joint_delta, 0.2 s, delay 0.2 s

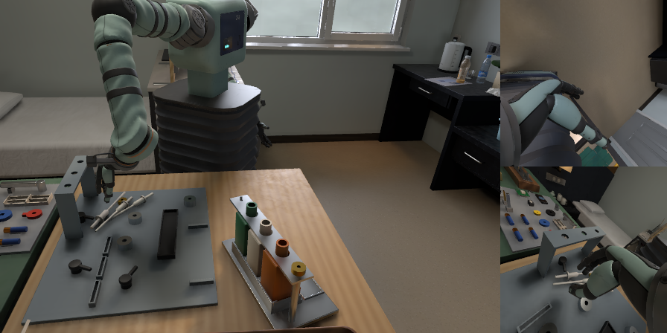R joints 33 106 -93 81 -91 90 -18, 66 -670 999, -14 -22 -97, -83 55 0, 30, tips 13 18 105, 20 60 105, 5 61 105. L joints -48 27 -19 103 98 -9 71, 145 240 812, 82 -57 -10, -7 -27 96, 81, tips 13 10 103, 18 -89 104, 3 -90 105. Torso joints 395. Base. Camera 641 -1196 1469, -33 82 -47, 92 40 4

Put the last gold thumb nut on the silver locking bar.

R467488491524596466650500t500500500i500500500m500500500 B500500500
